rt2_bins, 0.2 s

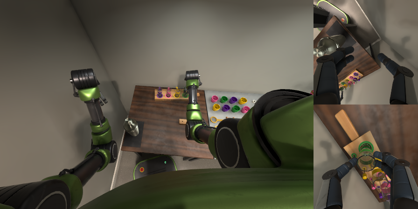R 598 -421 111, 0 0 -100, -77 64 0, 36, tips 0 -27 145, 12 26 146, -12 26 147. L 536 199 322, 0 0 -100, 90 43 1, 56, tips 0 37 146, 12 -35 146, -12 -35 146. Base. Head -15 60. Camera 99 -19 885, 48 -13 -87, -27 -96 0

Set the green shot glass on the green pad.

0 128 128 128 128 128 128 168 128 126 128 128 129 128 128 129 128 128 128 128 128 128 128 142 128 128 128 128 128 128 128 128 128 128 128 128 128 128
